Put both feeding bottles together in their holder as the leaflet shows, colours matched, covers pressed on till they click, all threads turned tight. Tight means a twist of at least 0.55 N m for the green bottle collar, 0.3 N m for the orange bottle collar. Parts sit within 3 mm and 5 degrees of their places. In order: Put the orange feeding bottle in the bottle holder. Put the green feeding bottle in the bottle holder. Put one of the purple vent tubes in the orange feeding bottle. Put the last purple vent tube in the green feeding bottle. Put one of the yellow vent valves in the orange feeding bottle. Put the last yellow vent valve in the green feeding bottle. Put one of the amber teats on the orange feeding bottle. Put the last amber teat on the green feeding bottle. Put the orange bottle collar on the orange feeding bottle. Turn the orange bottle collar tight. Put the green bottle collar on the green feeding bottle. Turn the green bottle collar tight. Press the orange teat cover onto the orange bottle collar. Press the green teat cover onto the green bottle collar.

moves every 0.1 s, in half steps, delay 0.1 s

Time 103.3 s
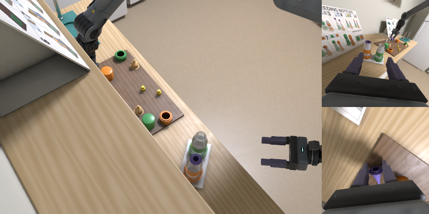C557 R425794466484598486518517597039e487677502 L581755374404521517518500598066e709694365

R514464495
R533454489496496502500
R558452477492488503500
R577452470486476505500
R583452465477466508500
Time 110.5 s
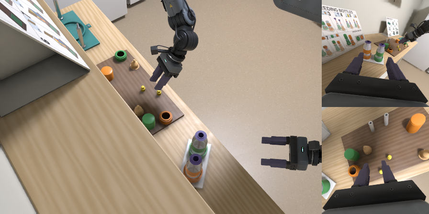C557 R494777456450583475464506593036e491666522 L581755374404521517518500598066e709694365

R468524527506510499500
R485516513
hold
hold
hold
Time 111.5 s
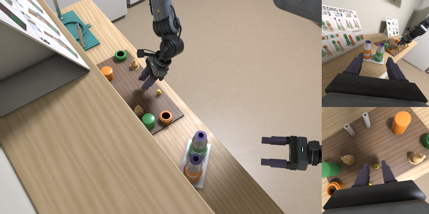C557 R482788462449585486474500597036e491668521 L581755374404521517518500598066e709694365

R490520497
R496510498
R498502500
hold
R500500500500500500497
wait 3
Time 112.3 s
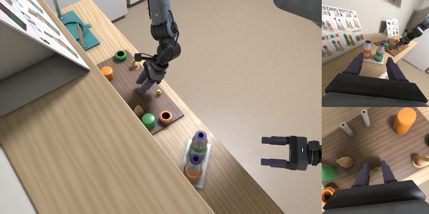C557 R480792462449585486474500597036e491672520 L581755374404521517518500598066e709694365

hold
R500500500500500500497
hold
R500500500500500500497
hold
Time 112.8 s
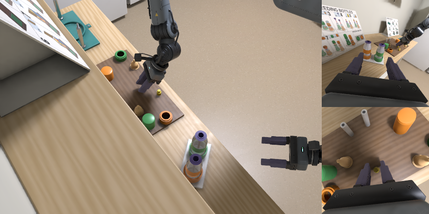C557 R480792462449585486474500597030e491672520 L581755374404521517518500598066e709694365

R500500500500500500497
hold
R500500500500500500497
hold
R500500500500500500497
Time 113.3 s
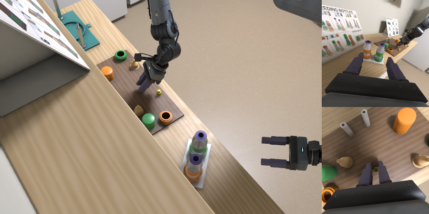C557 R480792462449585486474500597021e491672520 L581755374404521517518500598066e709694365

hold
R500500500500500500497
hold
R500500500500500500497
hold
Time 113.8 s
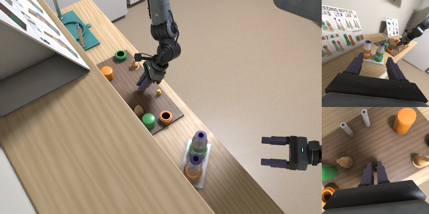C557 R480792462449585486474500597015e491672520 L581755374404521517518500598066e709694365

R500502500500500500497
hold
hold
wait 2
R504484496
R509464487
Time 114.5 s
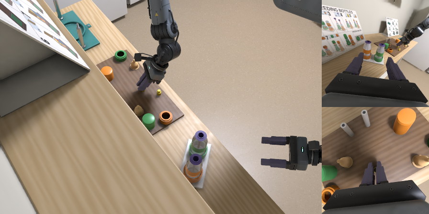C557 R480791462449585486474500597011e491672520 L581755374404521517518500598066e709694365

R521450462500494498500
R539448437502486496500
R551452424502476496500
R557456417502468496500
R557460415502464496500
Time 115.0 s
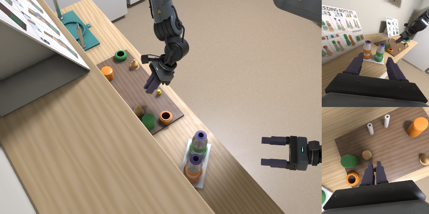C557 R490778447454587481461500592011e490668519 L581755374404521517518500598066e709694365

R558462413502462496500
R558464413502462496500
R558466411500462498500
R558466411498462498500e500538454
R558466411498464498500e501540446
